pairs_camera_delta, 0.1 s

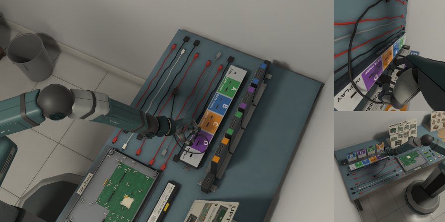R 117 106 1444, 65 67 35, 50 -73 46, 9, tips 20 30 107, 25 63 110, 6 45 63. Base. Camera 1431, -7 -44 -89

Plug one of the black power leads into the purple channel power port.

position x=+11 y=+9 z=+16 rotation rx=-3.1 ry=+1.5 rz=-3.3 grip=-9 thumb thumb_x=+1 thumb_y=+16 thumb_z=-8 index index_x=-4 index_y=-17 index_z=-11 middle middle_x=+0 middle_y=+0 middle_z=+0 | base forward=+0 left=+0 turn_left=+0.0
